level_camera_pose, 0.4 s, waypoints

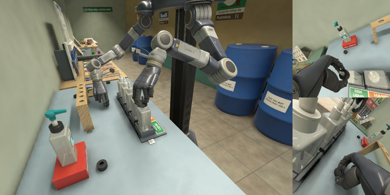R -268 405 722, 1 100 0, 41 0 -91, 27, tips 15 27 124, 23 69 125, 6 68 125, -10 40 64, -21 39 58. L -22 264 469, 1 100 0, 59 -1 81, 26, tips 17 -26 124, 24 -68 126, 6 -65 124, -10 -43 56, -22 -41 51. Base. Camera 1222, -2 46 89, 100 5 0
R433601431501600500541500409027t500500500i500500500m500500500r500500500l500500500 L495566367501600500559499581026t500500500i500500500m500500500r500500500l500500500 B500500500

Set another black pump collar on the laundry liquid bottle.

R435598431501600500546500411012t501511497i499494499m500495499r500500495l501500497 L494566367501600500600499509011t500484496i498510497m500503499
